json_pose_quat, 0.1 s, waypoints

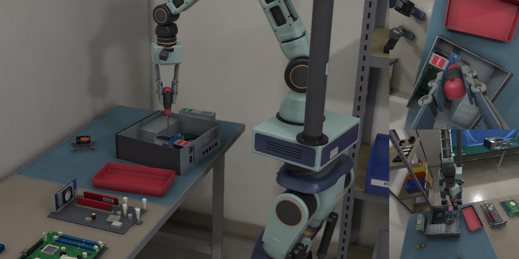R 473 107 264, 0 0 -100, 66 75 0, 29. Base. Camera -775 1574 945, 56 -73 -38, -79 -61 0
{"arm": {"position": [0.473, 0.107, 0.264], "rotation": [0.000, 0.353, 0.936, 0.002], "gripper": 0.029}, "base": [0.000, 0.000, 0.000]}

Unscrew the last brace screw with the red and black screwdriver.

{"arm": {"position": [0.473, 0.104, 0.264], "rotation": [0.001, 0.573, 0.820, 0.002], "gripper": 0.019}}
